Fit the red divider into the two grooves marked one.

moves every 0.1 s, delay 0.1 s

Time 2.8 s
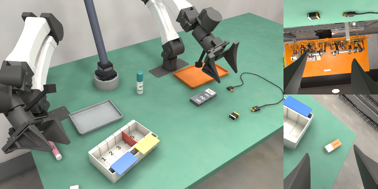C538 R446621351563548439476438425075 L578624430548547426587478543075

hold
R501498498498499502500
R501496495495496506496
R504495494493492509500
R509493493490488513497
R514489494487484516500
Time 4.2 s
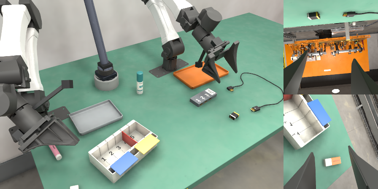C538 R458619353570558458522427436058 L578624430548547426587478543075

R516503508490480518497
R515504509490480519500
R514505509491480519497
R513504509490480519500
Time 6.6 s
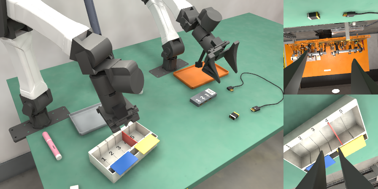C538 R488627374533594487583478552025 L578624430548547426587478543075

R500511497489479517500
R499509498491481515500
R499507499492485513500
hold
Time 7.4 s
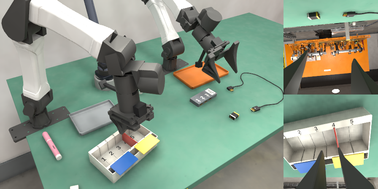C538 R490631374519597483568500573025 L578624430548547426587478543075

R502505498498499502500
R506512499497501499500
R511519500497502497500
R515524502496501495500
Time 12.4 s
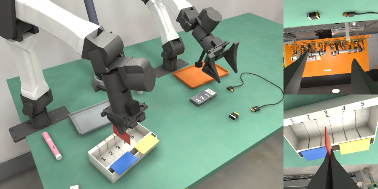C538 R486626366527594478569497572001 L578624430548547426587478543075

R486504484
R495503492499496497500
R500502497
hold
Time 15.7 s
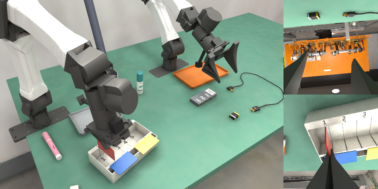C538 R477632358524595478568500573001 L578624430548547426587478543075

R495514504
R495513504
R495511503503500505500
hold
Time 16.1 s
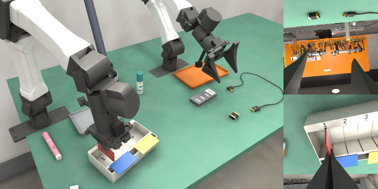C538 R477634358521596480568500573001 L578624430548547426587478543075

hold
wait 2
R500501500500500499500
R504498498497500495500
R505499497496499493500
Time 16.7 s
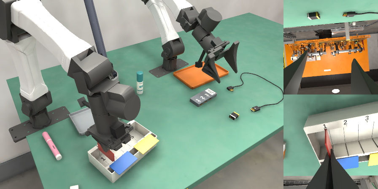C538 R477635358521596480568501573001 L578624430548547426587478543075

R505503497
R504511497497499495500
R503519497499499497500
R502522498
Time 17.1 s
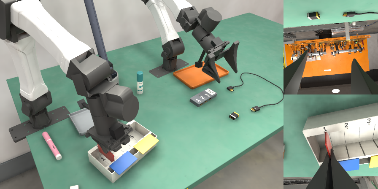C538 R477636358523595479568500573001 L578624430548547426587478543075

R502522499
R502521499500499499500
R502519499
R501518500
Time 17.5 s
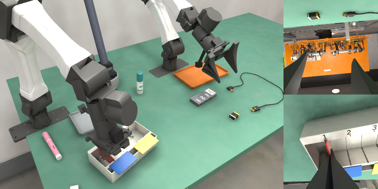C538 R477641358524595478568500573001 L578624430548547426587478543075

R500515500
R500513500
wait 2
R500513500500499500521
hold
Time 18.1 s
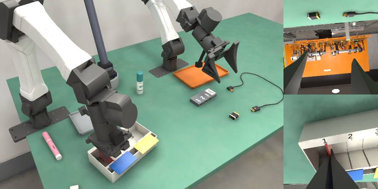C538 R477642358524595478568500573001 L578624430548547426587478543075

hold
hold
R502500498499499500500
R501486499498499500500
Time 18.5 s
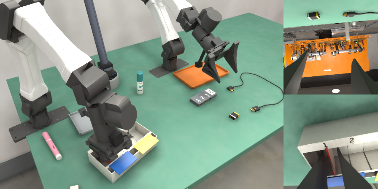C538 R477644358524595478568500573022 L578624430548547426587478543075

R501476499497499500500
R500469499
R500464499496499499505
R499461500495499497500
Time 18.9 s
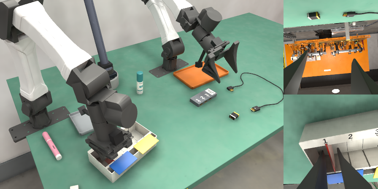C538 R477641358524595478568500574022 L578624430548547426587478543075

R496464502494499495507
R493468504492499492500
R490469505491500489508
R486471507490500487500
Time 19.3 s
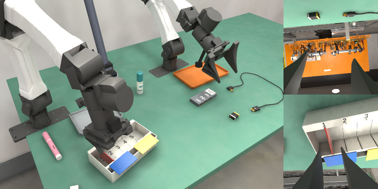C538 R477631358530592473568499574041 L578624430548547426587478543075

R483474508489500487508
R485473506489500486500
R489472504489500485508
R491471503489500485500
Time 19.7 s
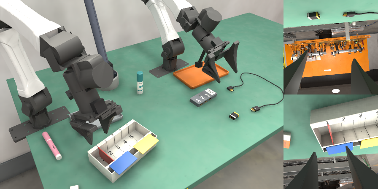C538 R472623361541585466567497574057 L578624430548547426587478543075

R493475502490500487500
R494481502492499490500
R495488501494499493500
hold
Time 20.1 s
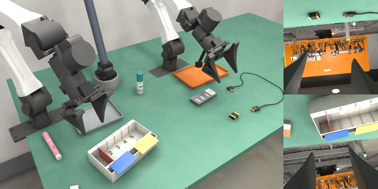C538 R469615363551576460567494574058 L578624430548547426587478543075

R499499499497499498503
hold
hold
hold
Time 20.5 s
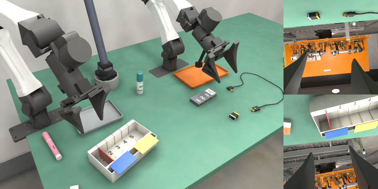C538 R469614363552575459567494574061 L578624430548547426587478543075

hold
hold
hold
hold
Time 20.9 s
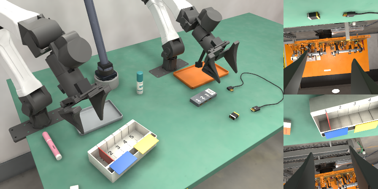C538 R469614363552575459567494574061 L578624430548547426587478543075

hold
hold
hold
hold
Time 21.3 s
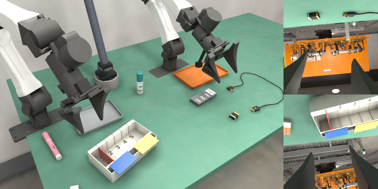C538 R469614363552575459567494574061 L578624430548547426587478543075

done
